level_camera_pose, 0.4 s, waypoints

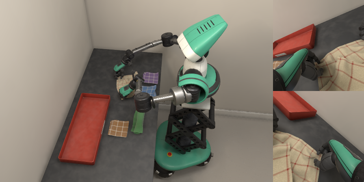R -144 1366 1403, 5 98 -17, -97 1 -23, 7, tips 16 32 123, 16 64 124, 6 44 71, -9 40 63, -21 39 57. L -96 1365 1209, -3 99 17, 97 -2 26, 8, tips 16 -31 123, 16 -64 124, 7 -43 72, -10 -40 64, -21 -39 58. Base. Camera 2229, 0 74 68, 100 0 0
R464841601505598483403501477007t500500500i500500500m500500500r500500500l500500500 L476841552497599517597498526008t500500500i500500500m500500500r500500500l500500500 B500500500

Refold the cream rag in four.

R464842601505598483403501477000t501514496i502485496m500500495r500500496l501500497 L476842552498599517597498526000t501485496i502514496m500500496r500500496l501499496
